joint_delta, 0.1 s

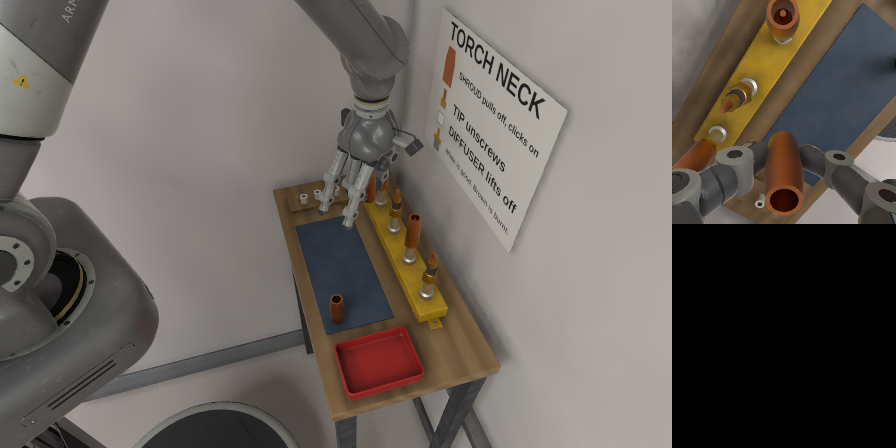R joints -4 39 -9 102 -4 45 157, 610 -23 1039, 0 0 -100, -100 -4 0, 21, tips 0 -24 175, 30 98 175, 0 20 177, -30 98 175. Torso joints 937. Base. Camera 126 -442 1611, 47 50 -73, 71 -71 -3

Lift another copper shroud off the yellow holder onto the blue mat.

R445513462565586421488485t500525489i500500500m500464482r500500500 B500500500
